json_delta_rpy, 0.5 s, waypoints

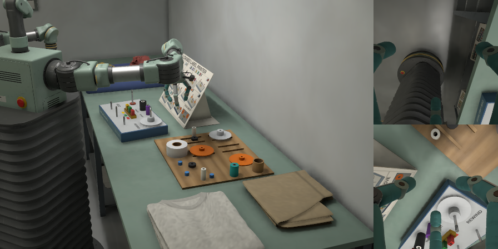R 469 -465 175, 5 -8 -100, -77 63 -9, 64, tips 0 -40 146, 35 20 147, -35 20 146. L 563 315 164, 0 0 -100, 96 -26 0, 120, tips 0 68 147, 59 -34 146, -59 -34 147. Base. Camera -1246 -1264 866, 84 37 -40, 40 -92 0

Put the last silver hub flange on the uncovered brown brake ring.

{"right": {"position": {"x": 31.7, "y": -163.1, "z": -56.1}, "rotation": {"roll": -0.3, "pitch": -1.5, "yaw": 0.5}, "thumb": {"thumb_x": 0.0, "thumb_y": 0.1, "thumb_z": -0.1}, "index": {"index_x": 0.1, "index_y": 0.0, "index_z": -0.1}, "middle": {"middle_x": -0.3, "middle_y": 0.6, "middle_z": -0.1}}, "left": {"position": {"x": 0.2, "y": 0.2, "z": -0.2}, "rotation": {"roll": 0.1, "pitch": 0.0, "yaw": 0.0}, "thumb": {"thumb_x": 0.0, "thumb_y": 0.2, "thumb_z": 0.0}, "index": {"index_x": 0.4, "index_y": -0.1, "index_z": -0.1}, "middle": {"middle_x": 0.0, "middle_y": 0.4, "middle_z": -0.2}}}
